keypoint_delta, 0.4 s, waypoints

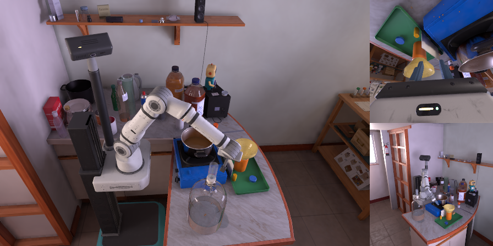R 267 911 841, 18 82 55, -93 -4 37, 41. Base. Camera 2037, 2 63 77, 100 -4 0

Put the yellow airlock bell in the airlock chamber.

R570571484445496539437498485 B500500500
